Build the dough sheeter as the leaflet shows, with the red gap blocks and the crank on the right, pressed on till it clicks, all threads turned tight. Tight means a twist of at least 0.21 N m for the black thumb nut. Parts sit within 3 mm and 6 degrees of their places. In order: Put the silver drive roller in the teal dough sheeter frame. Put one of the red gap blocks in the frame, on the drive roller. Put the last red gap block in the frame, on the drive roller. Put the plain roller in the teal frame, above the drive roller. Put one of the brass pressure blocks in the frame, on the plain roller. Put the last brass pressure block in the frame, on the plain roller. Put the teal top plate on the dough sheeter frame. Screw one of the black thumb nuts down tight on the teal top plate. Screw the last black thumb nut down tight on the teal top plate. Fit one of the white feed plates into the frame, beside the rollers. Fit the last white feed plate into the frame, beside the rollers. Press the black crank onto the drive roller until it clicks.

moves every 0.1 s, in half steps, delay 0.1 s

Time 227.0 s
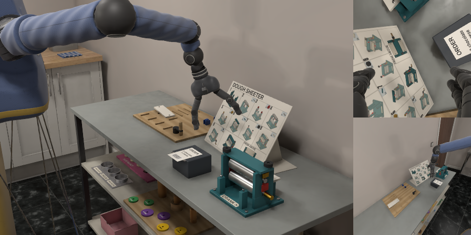C520 R528650676533594501406533499152t500411677i515588678m485587678e451536583

R446504585494464501500
R448504585494464501500e528494543
R450504587492462501500e529488547
R450504585492462501500e529490549
R450506585494464501500e529494551
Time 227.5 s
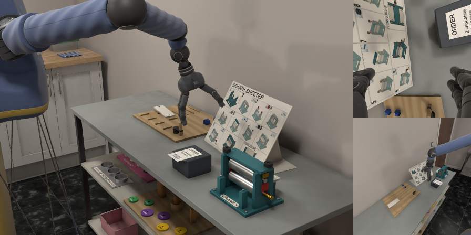C520 R516652696532595505411532468152t500411677i515588678m485587678e459533596

R452506588494464499500e528496553
R454508588494462499500e530498557
R456508588494462499500e529498561
R458508589494462499500e529498563
R458512589494464499500e528502567
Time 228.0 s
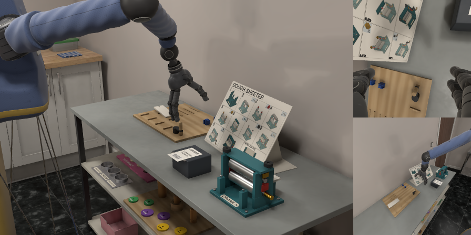C520 R505655720530595509428530438152t500411677i515588678m485587678e467530614

R460512589494464499500e528504571
R460512591494464499500e526504571
R462510591496462497500e523508574
R462512591496462497500e521508572
R464512592494462499500e520508578
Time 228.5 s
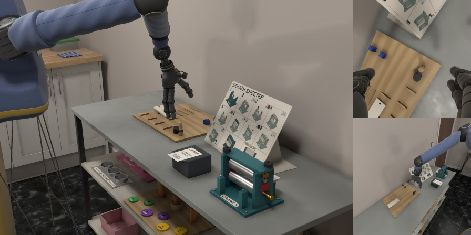C520 R495659744528595514454526415152t500411677i515588678m485587678e474530635

R466514592494464501500e518508582
R468514592493464503500
R472514591493464503500
R472516591493464505500
R472516591493464507500e507512588
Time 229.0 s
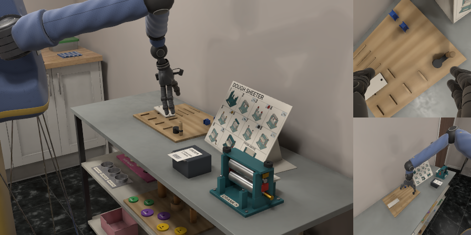C520 R487663768520597515484519403152t500411677i515588678m485587678e478532659

R474516591493464507500e504512592
R476516589493464507500e500512591
R478518592493464507500
R478518592493464507500
R480520592493466507500
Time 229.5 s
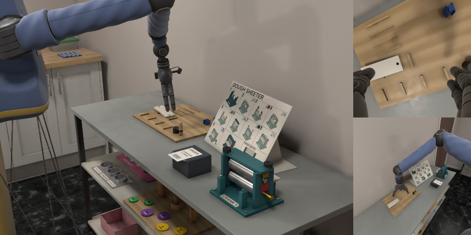C520 R481669793508599512517511402152t500411677i515588678m485587678e477534686

R482522592495466509500
R482526590495466509500
R483526584495468507500
R488524565495474505500
R491522543497484504500
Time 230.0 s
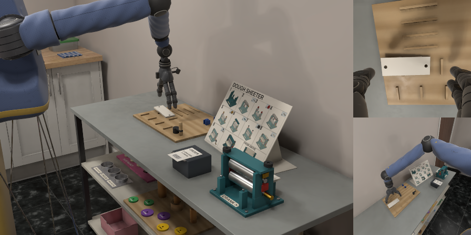C520 R477676815497600507544507411152t500411677i515588678m485587678e472540712

R495514521500492502500
hold
hold
hold
hold
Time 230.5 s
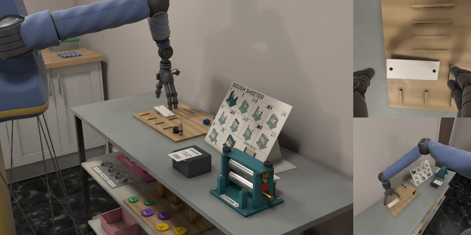C520 R476678818496600507547508412152t500411677i515588678m485587678e471542715

hold
R498500502
R500500502
hold
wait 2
R496518501500500498500e498512510
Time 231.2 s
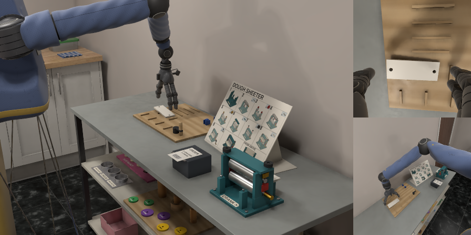C520 R477678818496600507547508412152t500411677i515588678m485587678e471542715

R493536503499500496500
R493542505
R495536503
R496532501
R498526502t500501500i500499500
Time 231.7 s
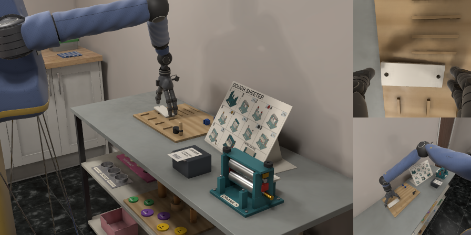C520 R476688818497600506547506412152t500411677i515588678m485587678e471548718

R498514502t500504501i500497501m500498500
R498504500t500502500i500497500
Rt500504501i500496501m500497501
R498500498t500507502i500493502m500494502
Rt500512503i500490503m500490503
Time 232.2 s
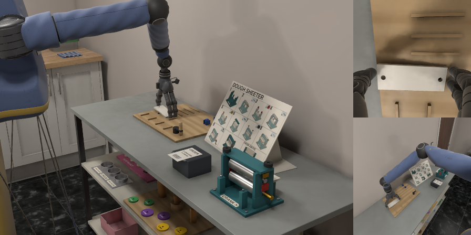C520 R476690818498600505547506412144t500418678i515584679m485585679e471549719

Rt500515503i500487503m500487503
Rt500513502i500487503m500487503
Ri500487503m500487503
Rt500512502i500487503m500487503
Ri500486503m500486503
Rt500513502
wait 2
R496496501
R496490501
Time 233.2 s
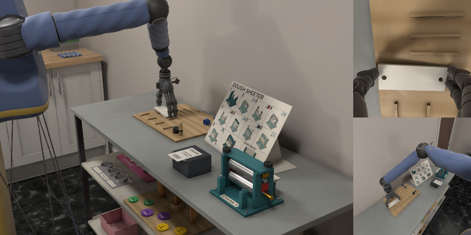C520 R476690818498600505547505412138t500421678i515582679m485582679e471549719

R498484500
R498480500
R498486502
hold
hold
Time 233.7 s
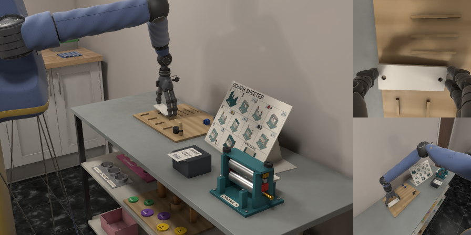C520 R476687818498600506547506412139t500421678i515581679m485582679e471547718

R497476491500504498500
R494456475503510496500
R491444442505520495500
R485450413505528495500
R485454399507534493500e523468392
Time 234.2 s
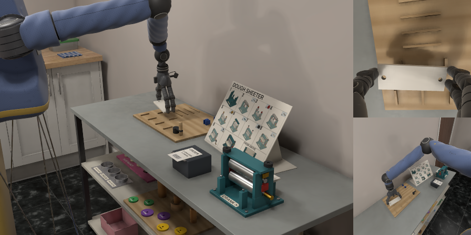C520 R474676804504599510532508406139t500420678i515581679m485582679e475540703

R486464397507536493500
R486468397507536493500
R488470397507536495500
R490472397507536495500
R492474396507536495500e499484399
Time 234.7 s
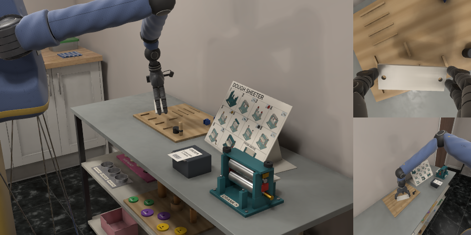C520 R472669778513598515503514401139t500421678i515581679m485582679e478534672

R494476396505536495500
R493476398505536495500
R495478398505536497500
R498478396507536497500e485490399
R500480397505536497500
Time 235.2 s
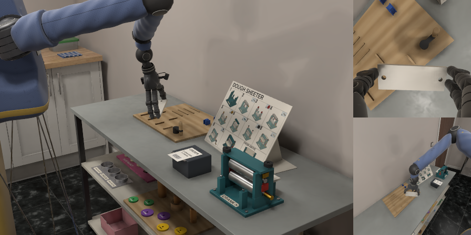C520 R472663750523596515471522407139t500421678i515581679m485582679e476530645

R502480397504536499500
R504480397504536503500
R506480398503538505500e467494398
R508482396502538502500e464494403
R510482398502538502500e461500401
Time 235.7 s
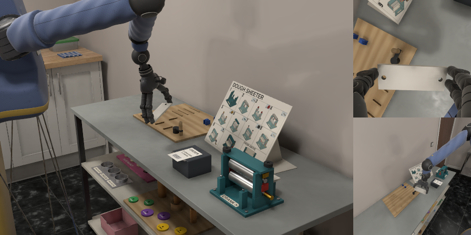C520 R474659719527596511438526426139t500421678i515581679m485582679e468528618

R511484401502536502500t500515502i500488502m500489502e458506403
R514484399502536502500e453506400
R516484399504538503500e446508401
R515486401504538503500
R517486401502538500500
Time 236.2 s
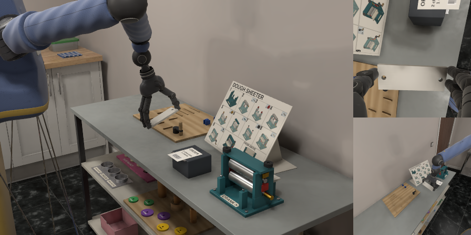C520 R478656694527596506418526449138t500421678i515581679m485582679e455530591

R521486402502538500500
R523486402502536500500e438522416
R525490405502536498500e438522420
R527490405502538498500e439526426
R527490405504538499500e434530427
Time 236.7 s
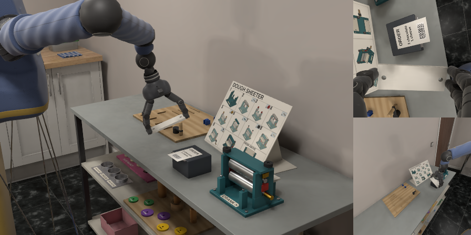C520 R485653665528596500405528485138t500421678i515581679m485582679e438536569

R529490405504538499500e436534431
R531492406504538499500e438532440
R535494406504538501500
R538494409504536503500
R540494411506536503500
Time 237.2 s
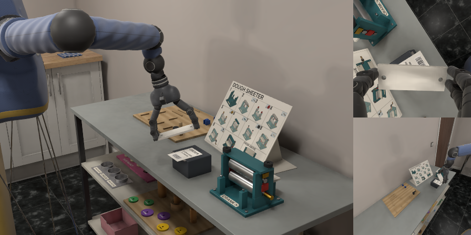C520 R494652641526596496405526516138t500421678i515581679m485582679e422544553

R540496411505536505500
R542500411507536507500e469516477
R545500416507536509500
R547500418507534509500
R549504419507534509500
